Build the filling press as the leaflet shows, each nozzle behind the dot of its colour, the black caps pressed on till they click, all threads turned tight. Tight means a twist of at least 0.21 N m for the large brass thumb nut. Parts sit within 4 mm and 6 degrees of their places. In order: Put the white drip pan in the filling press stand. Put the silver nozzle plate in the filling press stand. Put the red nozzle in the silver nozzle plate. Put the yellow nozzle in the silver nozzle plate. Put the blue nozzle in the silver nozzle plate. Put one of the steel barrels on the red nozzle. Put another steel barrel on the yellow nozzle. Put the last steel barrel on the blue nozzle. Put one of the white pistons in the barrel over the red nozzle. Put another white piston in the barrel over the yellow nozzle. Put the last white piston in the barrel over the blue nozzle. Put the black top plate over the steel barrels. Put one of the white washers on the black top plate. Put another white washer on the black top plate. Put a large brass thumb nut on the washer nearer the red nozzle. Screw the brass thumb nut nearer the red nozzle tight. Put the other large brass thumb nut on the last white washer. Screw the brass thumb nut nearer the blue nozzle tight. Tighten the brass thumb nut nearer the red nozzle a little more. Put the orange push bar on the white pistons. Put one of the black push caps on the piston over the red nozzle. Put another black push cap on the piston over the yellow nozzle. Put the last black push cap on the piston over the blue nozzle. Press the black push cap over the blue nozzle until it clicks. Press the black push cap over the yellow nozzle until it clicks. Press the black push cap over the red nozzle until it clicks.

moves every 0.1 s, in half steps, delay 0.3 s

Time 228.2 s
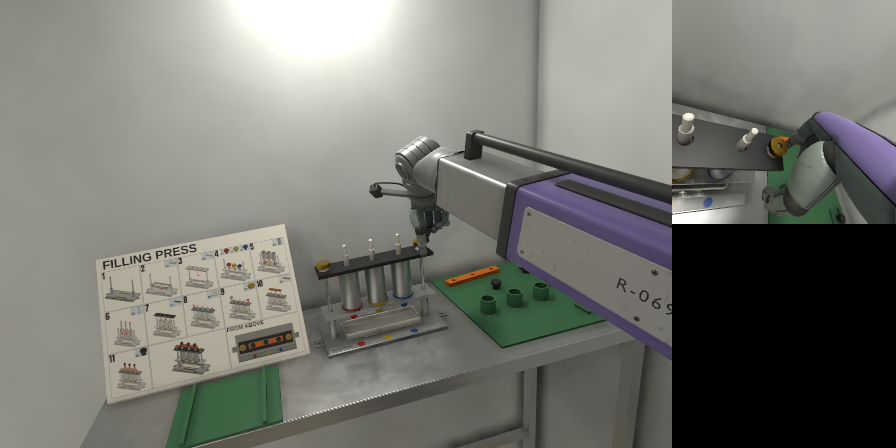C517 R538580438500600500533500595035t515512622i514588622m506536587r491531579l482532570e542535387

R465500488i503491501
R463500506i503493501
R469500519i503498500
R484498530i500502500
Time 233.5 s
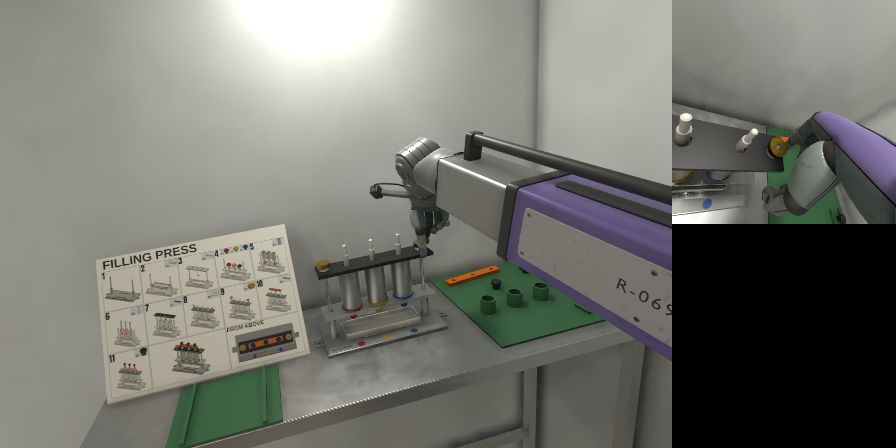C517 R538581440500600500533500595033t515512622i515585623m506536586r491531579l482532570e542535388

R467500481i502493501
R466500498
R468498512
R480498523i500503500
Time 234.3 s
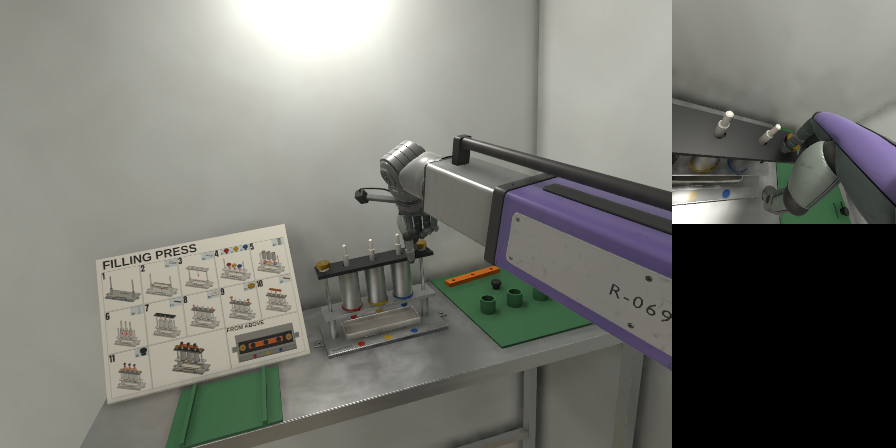C517 R530581437500600500533500595029t515512622i516577623m506536586r491531579l482532570e535535387

R537498515i498511499
R541498501i497510499
R536498487i497504499
R523498475i499498500
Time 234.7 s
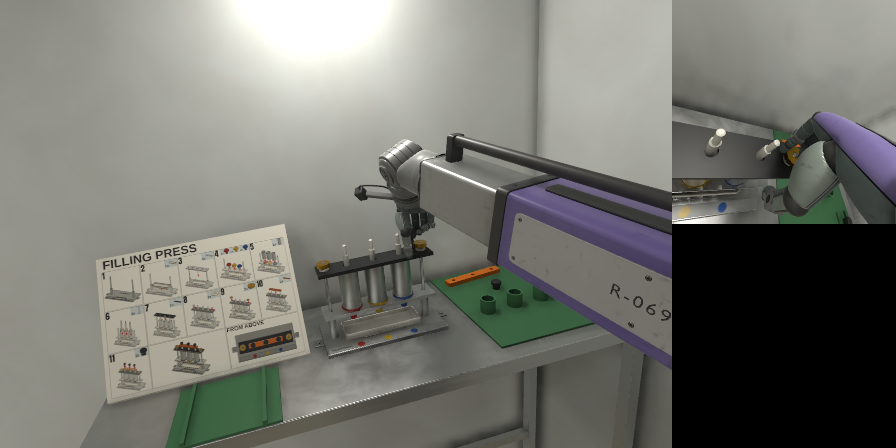C517 R531581442500600500532500595030t515512622i517578623m506536586r491531579l482532570e536535391

R512498465i500496500
R503498463i501495501
R490498464
R478498472i501493501
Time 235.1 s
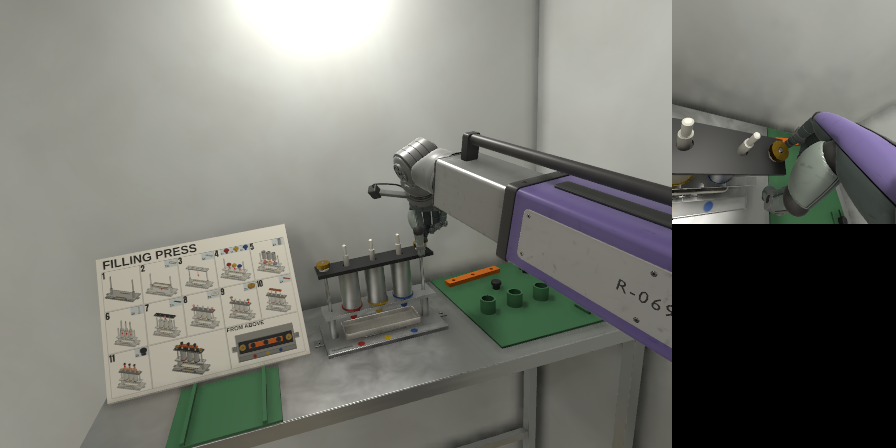C517 R538581441500600500532500595035t515512622i514587622m506536587r491531579l482532570e541535390

R469500482i502491501
R465500499i503492501
R464500513i503494501
R474500525i503499500
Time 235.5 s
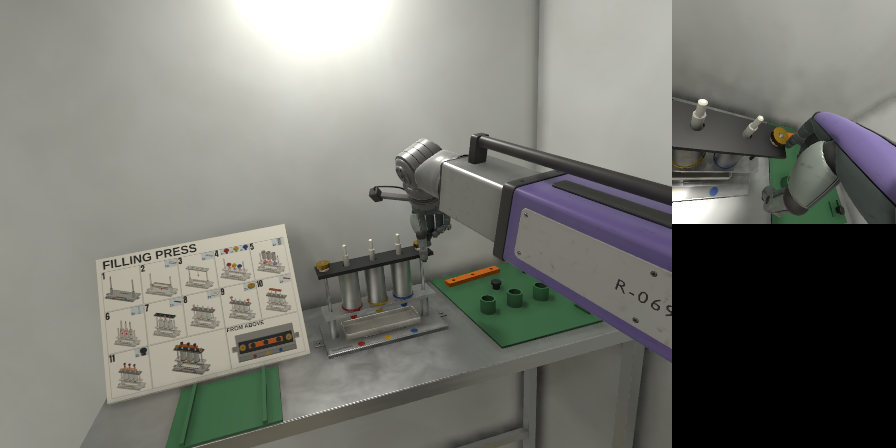C517 R537581434500600500533500594035t515512622i513587622m506536586r491531579l482532570e540535384

R491498532i501502500
R505498533i499504500
R516498531i498506499
R527498525i498508499
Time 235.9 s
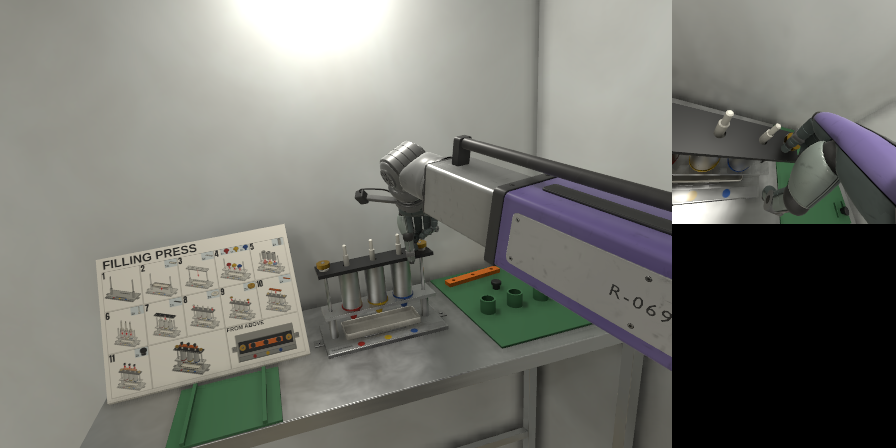C517 R530581436500600500533500594030t515512622i516578623m506536586r491531579l482532570e535535386

R536498514i497510499
R536498505i496510499
hold
Ri499500500
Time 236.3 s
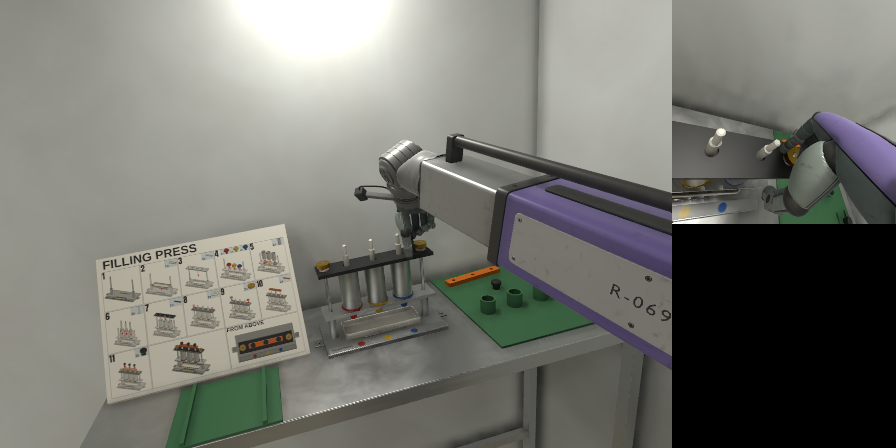C517 R531581442500600500532500595029t515512622i517577624m506536586r491531579l482532570e536535391

Ri501497500
hold
R505498496i501497500
R512498489
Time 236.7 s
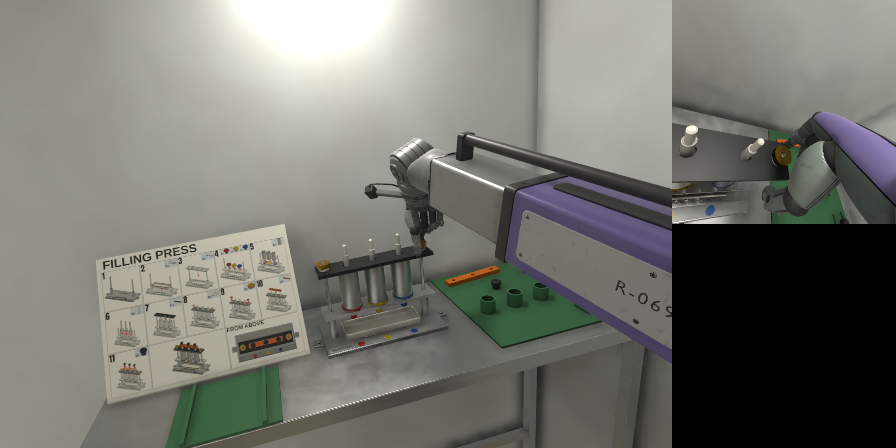C517 R536581443500600500532500595034t515512622i514586622m506536587r491531579l482532570e539535392

R520498480
R516498470
R508498464i500496501
R494498463i500494501
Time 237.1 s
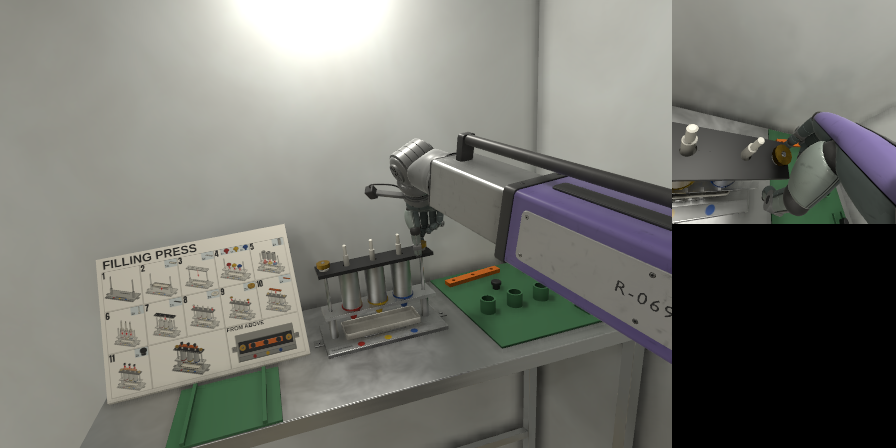C517 R537581442500600500533500595033t515512622i515585622m506536587r491531579l482532570e541535390

R485498468i500493501
R484500479i501491501
Ri502492501
hold
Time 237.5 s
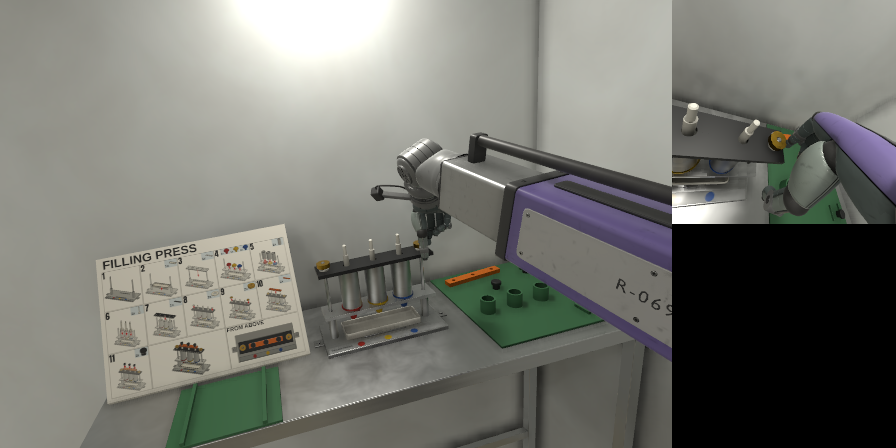C517 R538581437500600500533500594035t515512622i514588622m506536586r491531579l482532570e541535386

Ri502498500
hold
R493498498i501501500
R482498497i501502500
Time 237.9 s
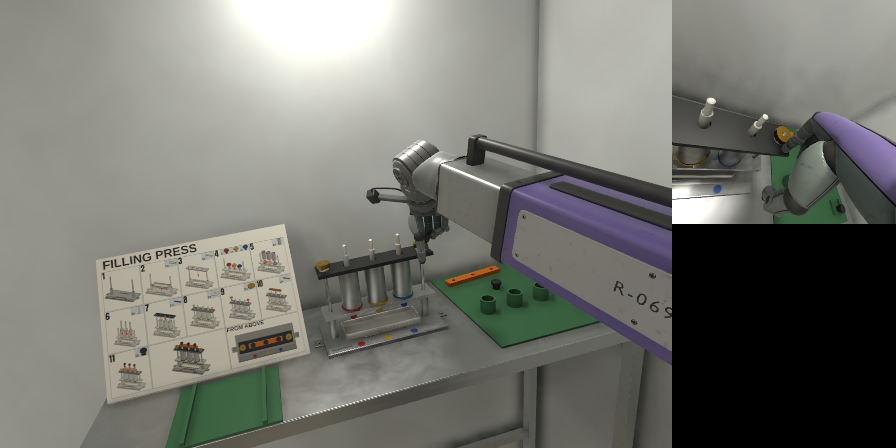C517 R536581434500600500533500594030t515512622i515579623m506536586r491531579l482532570e540536383

R472498501i501503500
R471498512i501504500
R479498516i501504500
R491498511i500504500
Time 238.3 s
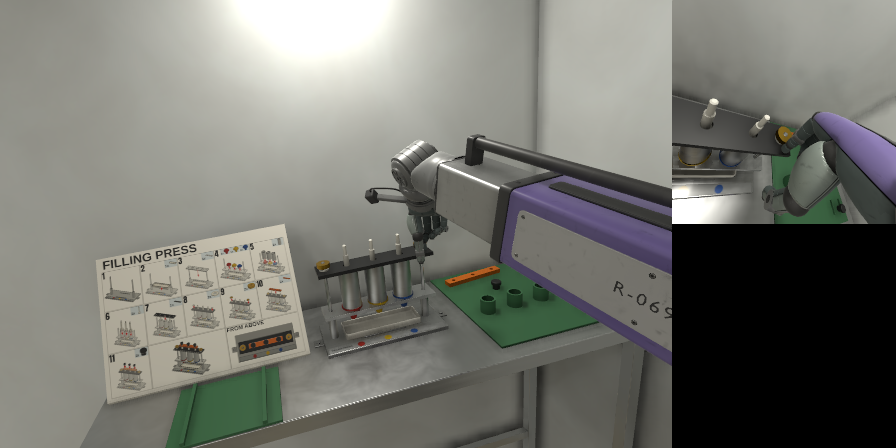C517 R534581434500600500533500594030t515512622i515578623m506536586r491531579l482532570e537535384

Ri500506499
hold
Ri499507499
Rt500502500i499506499
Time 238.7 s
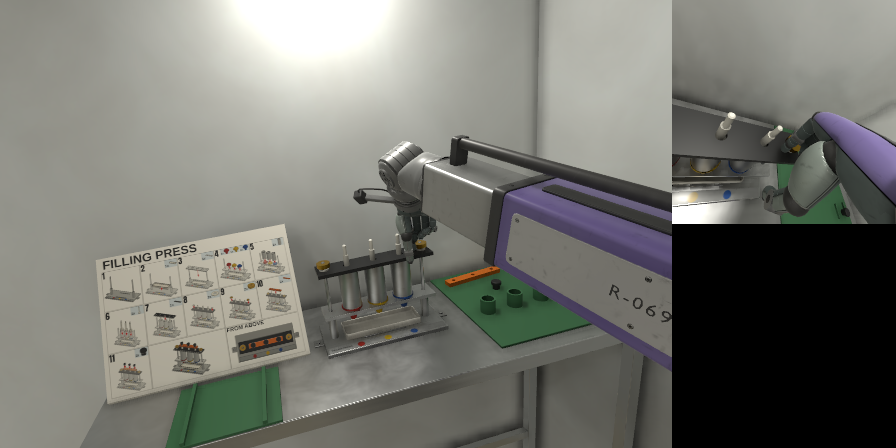C517 R530581436500600500533500595030t515512622i516578623m506536587r491531579l482532570e535535386

R497496497t500505500i499501500
R493492495i499499500
R493482495t500504500i500497500
R499472496t500503500i500499500
R502460496
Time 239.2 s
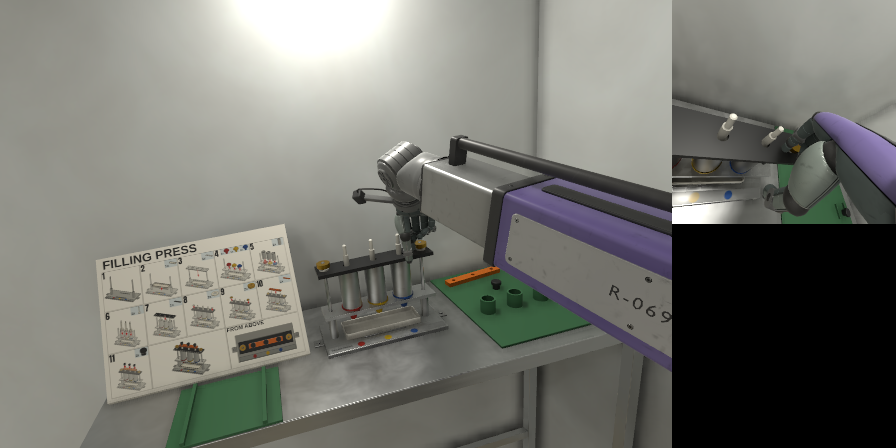C517 R529580436500600500533500595027t515516622i515580623m506536587r491531579l482532570e534535385

R503452497i499500500
R502454499i500499500
R502466499i500499500
R502482499i500501500
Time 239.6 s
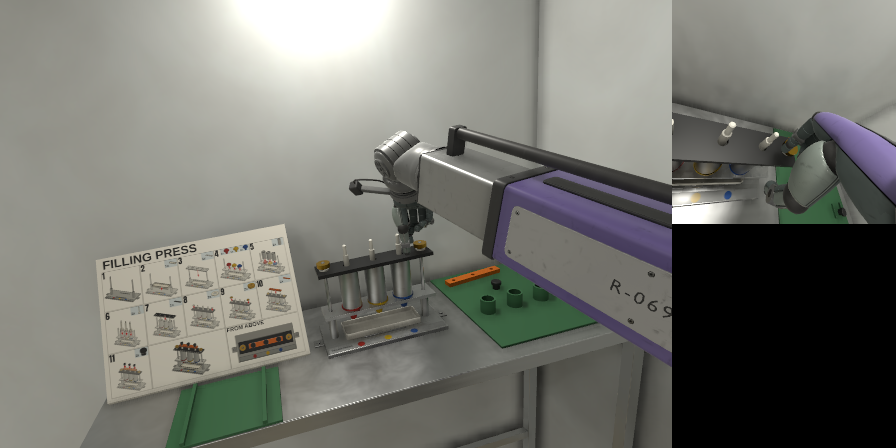C517 R529575435500600500533500595024t515518622i515578623m506536587r491531579l482532570e534531385

Ri500501500
hold
Ri500501500
hold
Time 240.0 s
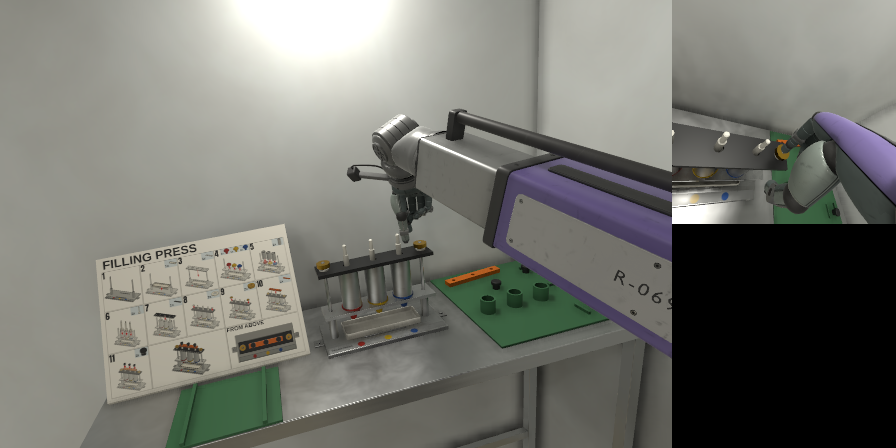C517 R529570435500600500533500595023t515519622i515578623m506536587r491531579l482532570e533526385

Rt500499500i500502500m500500501
Rt500494501i501505500m500504509
Rt500487501i502510499m499520525
Rt500479501i504516498m499549535
Rt500479499i506519496m500559527
Rt500485499i506514497m502550512
Rt500490499i505509498
Rm501511499
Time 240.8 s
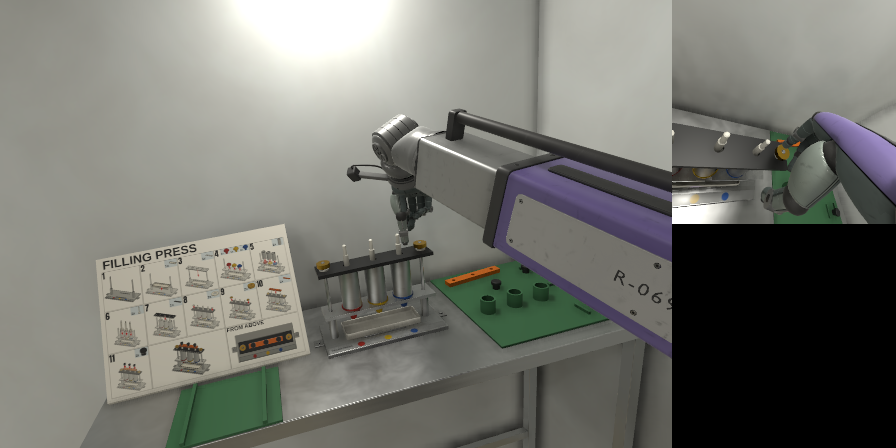C517 R529570435500600500533500595049t515507623i517589623m505554611r491531579l482532570e533526385

hold
R504496499500498500500t500503500i500497501m500496500
R506496500500490500500t500507500i500493502m500492500
R505496503501482502500t500510500i500490503m500489500
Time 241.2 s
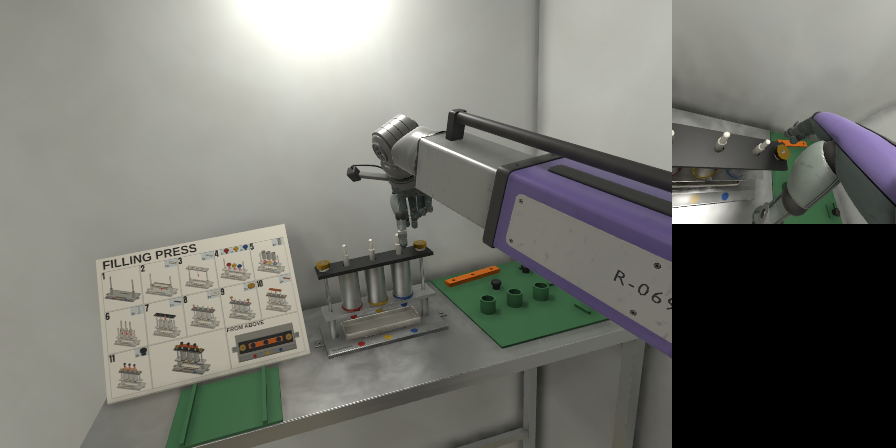C517 R529570435500600500533500595093t515491622i524603619m507604623r491531579l482532570e533526385

R508498506501472502500t500510500i500490503m500489500
R509498508500464500500t500510500i500491502m500489500
R509498508500460500500t500511500i500491501m500489500
R509496508500458500500t500510500i500490501m500488500
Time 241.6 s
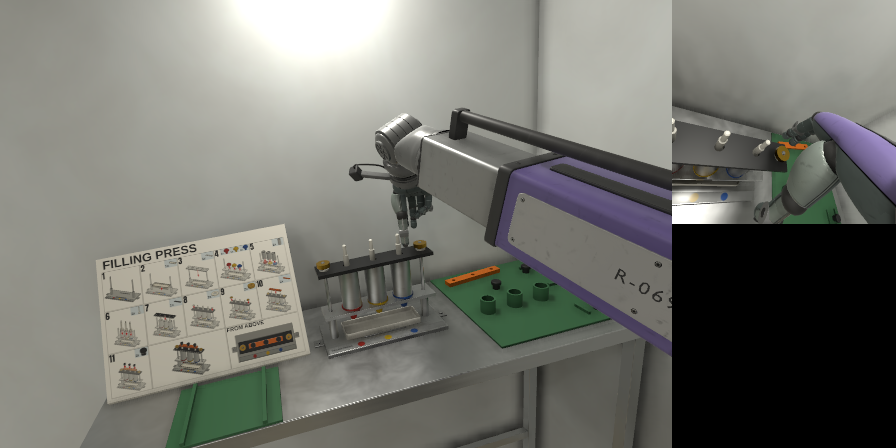C517 R529569436500600500525500597083t515498622i524596621m507595623r491531579l482532570e536526385

R511496509501458502500t500508500i500490500m500489500
R509496508501458502500t500506500i500491500m500495500
R509498508500458500500t500506500i500498500m500496500
R509498508500458500500t500506500i500498500
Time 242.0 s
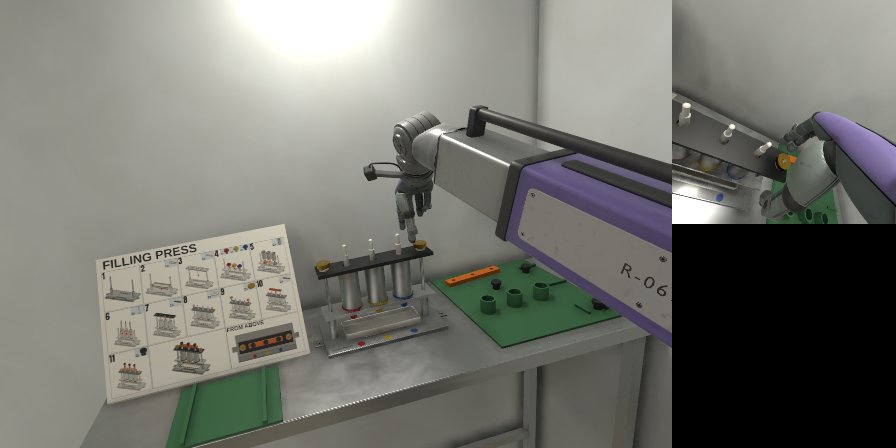C517 R530569438500600500498500600058t515510622i524584623m506582623r491531579l482532570e544526387

R511498509500458500500t500499499i500497499m500497499
R509496508500458503500t501515496i499487498m500489497r500499497l501500498
R509496508498458501500t500498500i500501500m500501500r500500499l500500501
R509496508500458500500t500500501i500502501m500502501
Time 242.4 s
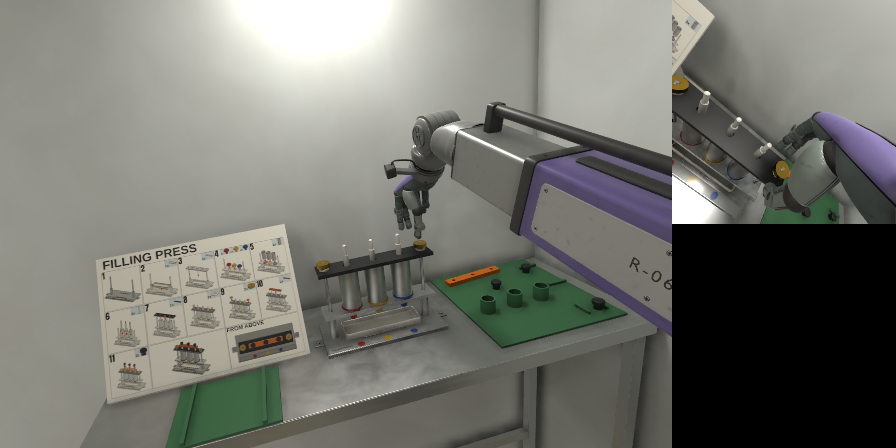C517 R531569439500600500473500596046t515517623i524579623m506577623r491531579l482532570e549526390

R509498508500458500500t500500501i500502501m500502501l500501501
R509498508500460500500t500499500i500501500m500502500l500501501
R511498509500460500500
R511498509500458500500m500502500
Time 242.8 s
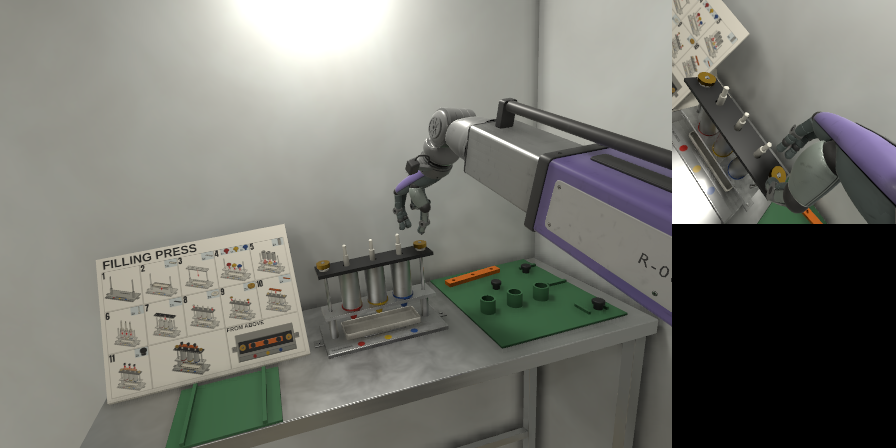C517 R533569441500600500447500585040t515520622i524575623m506574622r491531578l482532570e556525396

R511498509498458501500
R509496508500458503500
R509498508500458500500
R509504508500458500500
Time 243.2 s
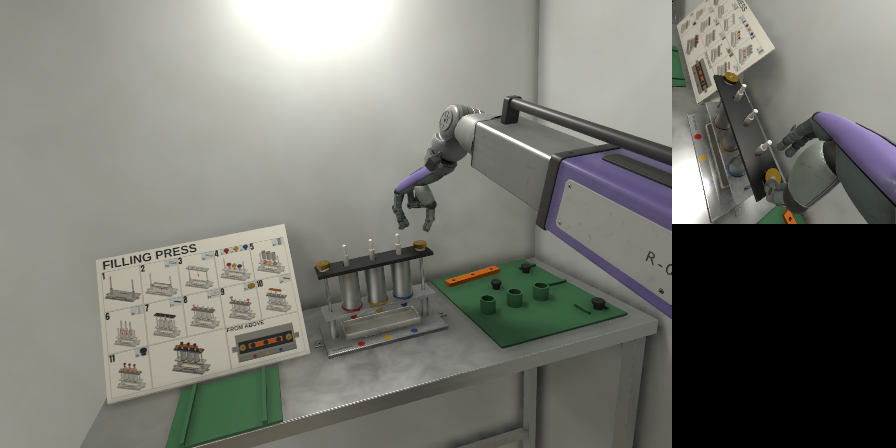C517 R534569443500600500426500567042t515519622i524576623m507576622r491531578l482532570e562525403

R508516509500458500500
R508530506500466500500
R505548503500480500500
R503554500500492500500
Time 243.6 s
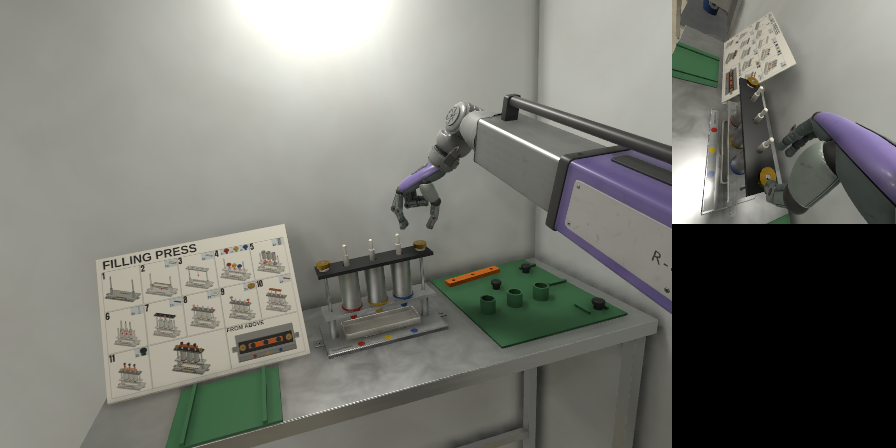C517 R536569445500600500410500544042t515519622i524576623m506576623r491531578l482532570e566525411

R502546499
R502530499
hold
hold
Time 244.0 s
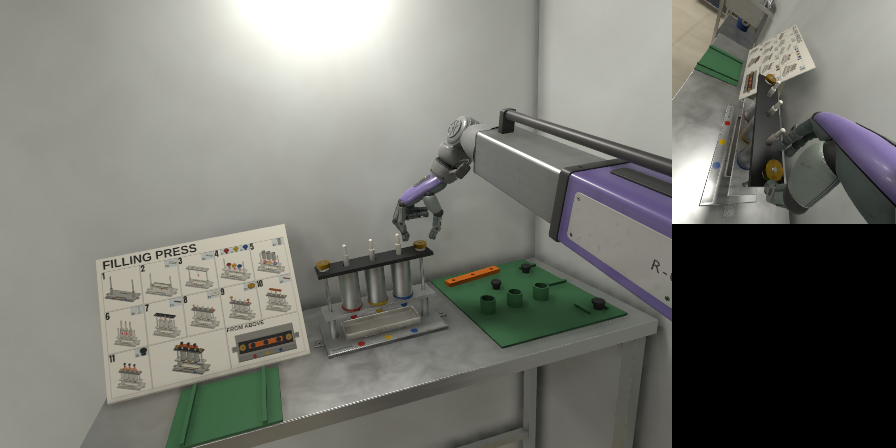C517 R537579446500600500404500529042t515519622i524576623m506576623r491531578l482532570e567534417

hold
Rt500502500i500499500m500499500
Rt500505500i500495500m500496500
hold
Rt500505500i500495500m500496500
Rt500504500i500495500m500496500
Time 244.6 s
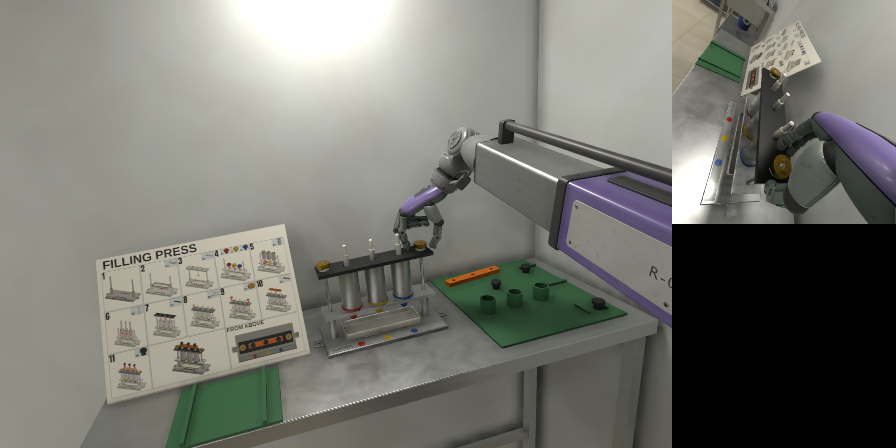C517 R536581446500600500404500529041t515520622i524576623m506575623r491531578l482532570e567535417

Rt500504500i500495500m500496500
Rt499504500i500495500m500496500
Rt499504500i500495500m500496500
Rt500499500i500495500m500496501
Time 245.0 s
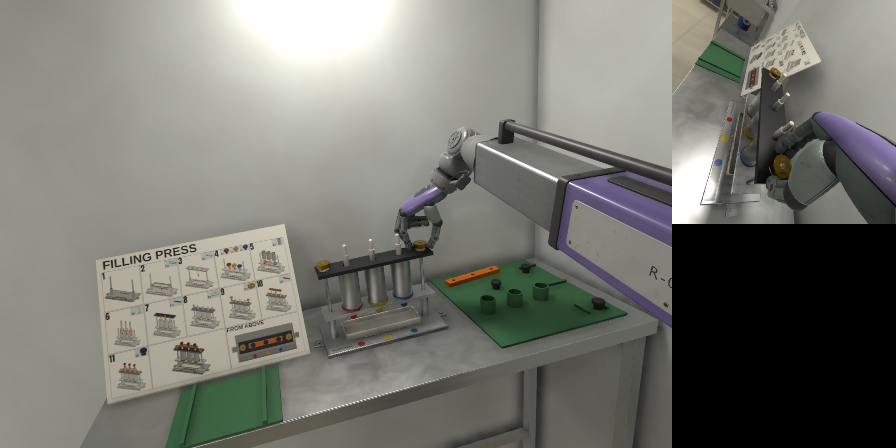C517 R536581446500600500404500529031t516525622i524570623m506571623r491531578l482532570e567535417

Ri500495499m500496500
Rt500505499i500497500m500499500
Rt501518494i499493498m500494497r500499497l501499498
Rt503529489i498488497m499489495r500499496l501499496
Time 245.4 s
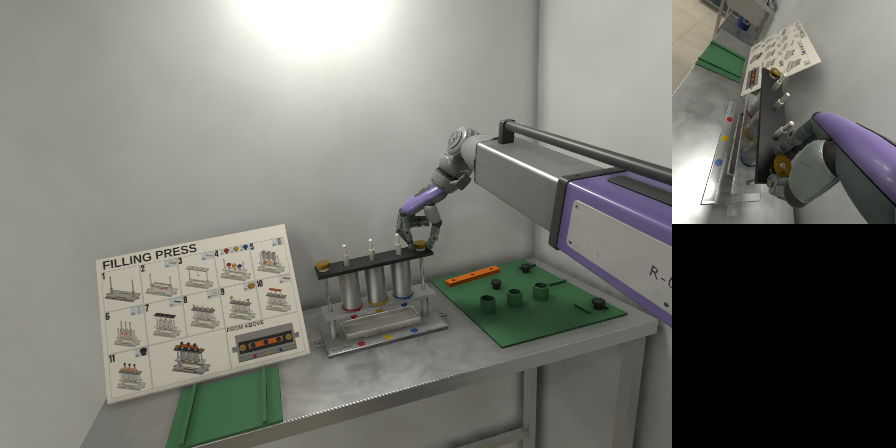C517 R536581446500600500404500529024t515526622i524564623m506566623r491531578l482532570e567535417

Rt503531487i498485496m499486494r500499496l502499496
Rr500499496l502500496
Rr500499496l502500496
Ri497485496r500499496l501499496
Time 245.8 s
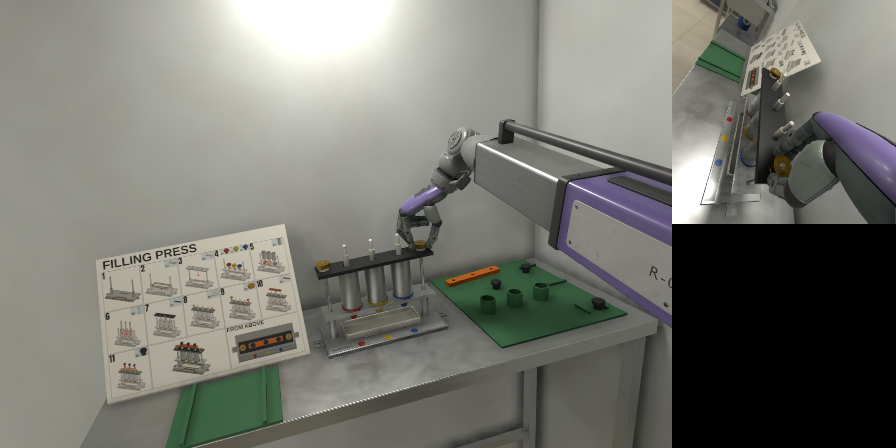C517 R537582446500600500404500529021t516528622i524563623m506565623r491531576l482532568e567535417

Rr500499496l501499496
R502498499500502500500r500499496l500499496
R502498499500526500500
R502498499500554500500i497486496r500499496l500500498
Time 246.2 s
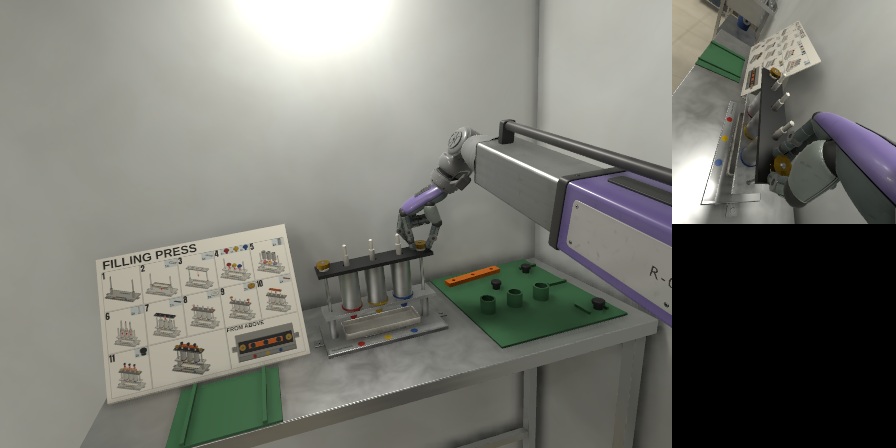C517 R537582446500600500404500529020t516529622i525562623m506565622r492530572l484531563e567535417

R500498500500572500500r500499496l500501498
R501498502501578502500
R501498502501580502500r500500497
R503498500501580502500
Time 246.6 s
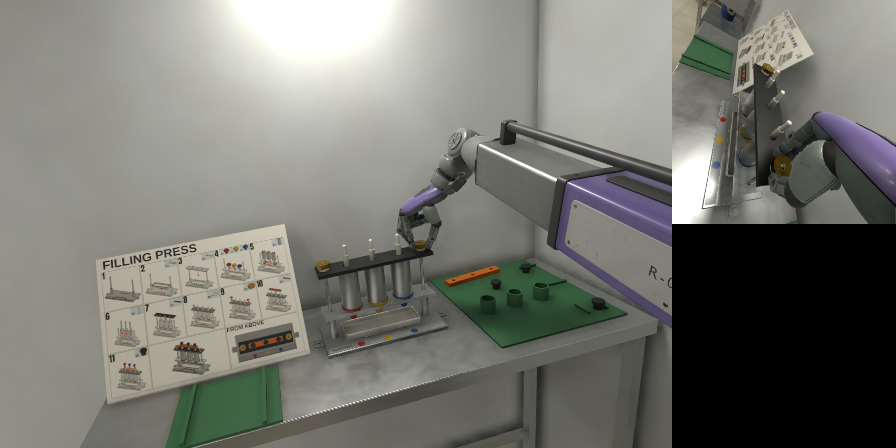C517 R536582446500600500410500544019t514529622i524561623m506565623r492529569l483530559e566535412

R504498502500578500500
R504498502500578500500m499486494r500501498
R504498502502580499500
R504498502502580499500
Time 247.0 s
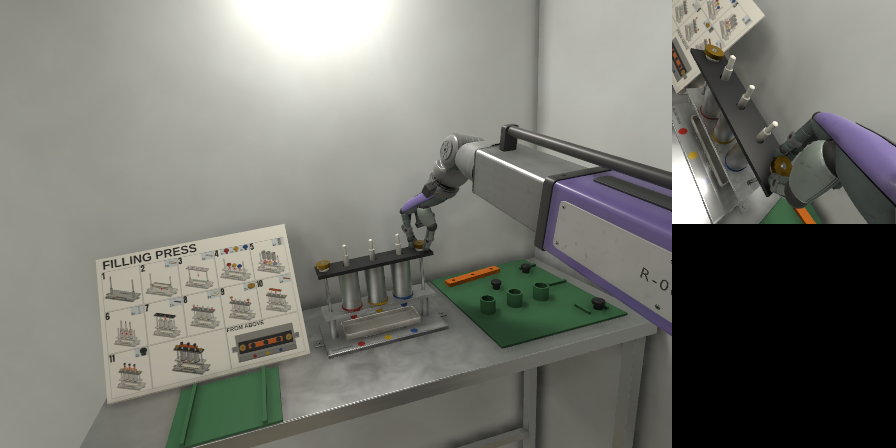C517 R536582446499600500450500586019t514529622i524561623m506565623r492528566l483531557e558536399

R506498500500580500500
R506498500500580500500
R506498500500580500500
R506498500499578498500
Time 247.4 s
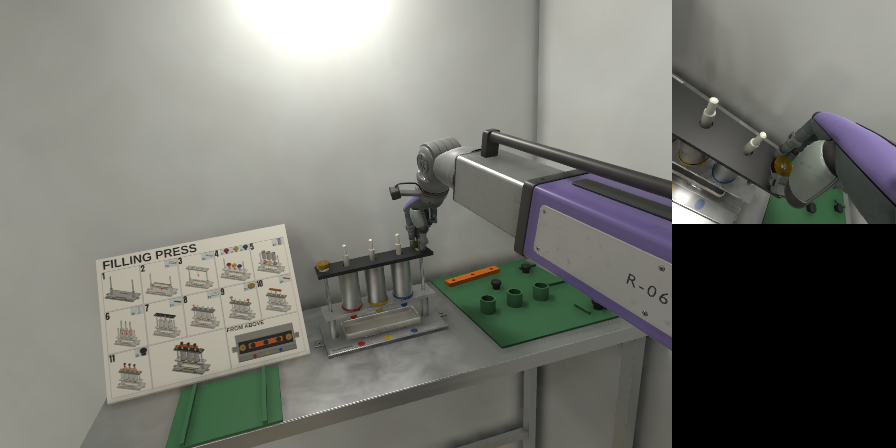C517 R536582447500600500500500600019t514529622i524561623m505565623r492529565l483531557e546536395

R507498499499552498500
R506498498500524497500t507530487r500500498l501500500
R507498496500506500500
R506498498500502500500
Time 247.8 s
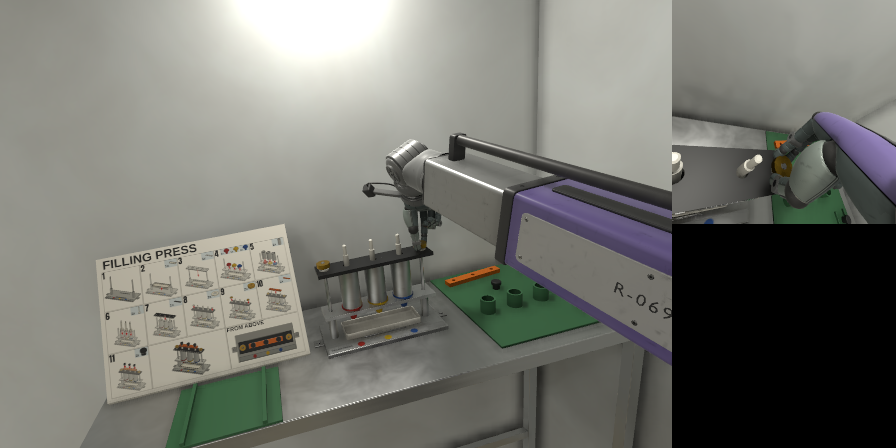C517 R536582447499600500544500590019t513529622i524561623m505565623r492529565l483531557e537535397

hold
hold
R506498498500492500500t504517494i499493498m500492497r500500499
R506498498500486500500t500502500i500499500m500499500r500500499
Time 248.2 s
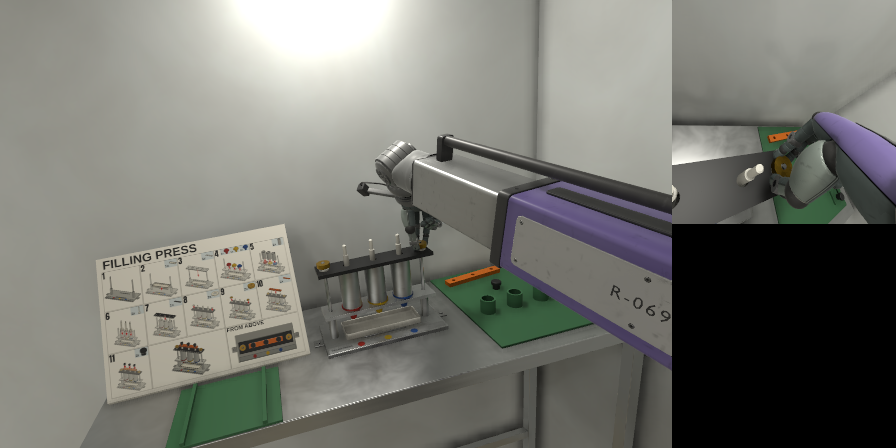C517 R536582447500600501554500584019t513528622i524560622m506565623r492529564l483531556e534535398

R506498498500488500500t500499500i500501500m500501500r499500500
R505498496498494501500r499500500
Rt500500499i499501500m500501500r500500499
R503498497498492501500m500502500r500500499
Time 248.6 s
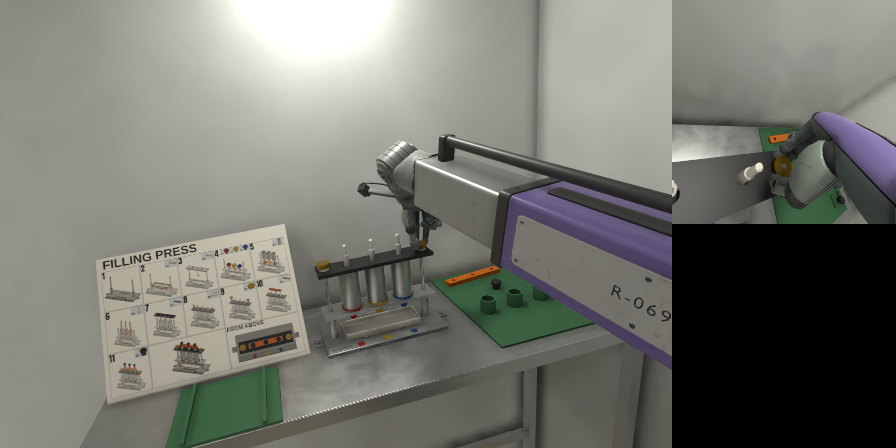C517 R536582447500600501550499587022t513527622i524561623m506565623r493529564l483531556e536536397

R503498497500460500500t499497499i499504500m500505500
R502498496500422500500t500494500i500512500m500508500r500500504l500500506
R502498496500398500500t501491500i500517499m500510500r499502509l500500505
R502498496501392502500t501494500i500510499l499501510
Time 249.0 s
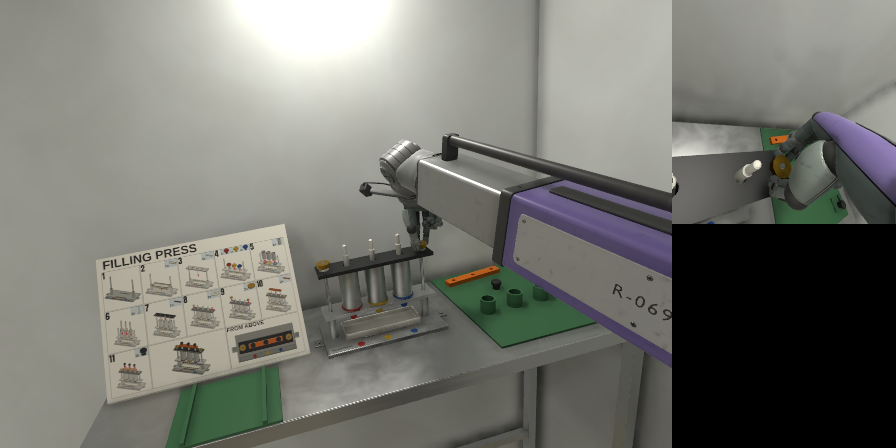C517 R537581447500600500547500588025t514525622i524563623m506567623r492529564l483531556e536535397

R502498496501392502500t501498500m501503500r499501505l499500505
R502496496501392502500i500499500m501500500r500500504l499501508
R502496499500392503500r500501503
R502496499500390503500t500501500m500499500r500501503
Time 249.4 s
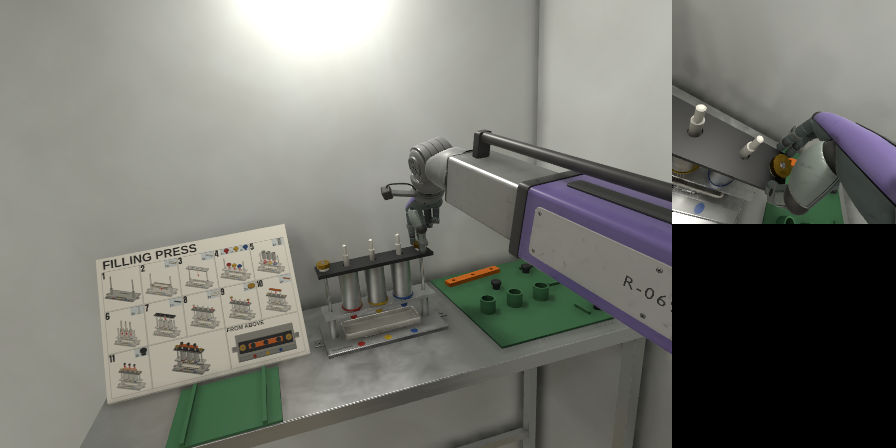C517 R536582446501600500483501599045t514517622i523577623m506577623r492530573l483531564e553536397

R503496497500390503500r500501502
R503496497500398503500l500501502
R503496497500432503500
R502498499500466503500
